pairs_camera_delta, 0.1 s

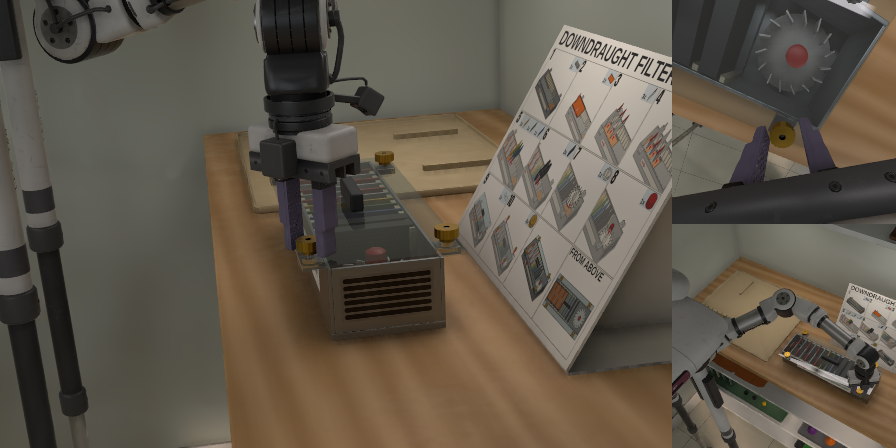R -27 17 1044, 7 95 30, 74 16 -65, 34. Base. Camera 1232, -6 -95 -30

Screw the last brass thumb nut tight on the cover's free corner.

position x=+0 y=+0 z=+0 rotation rx=-1.2 ry=-19.0 rz=-6.1 grip=-34 | base forward=+0 left=+0 turn_left=+0.0
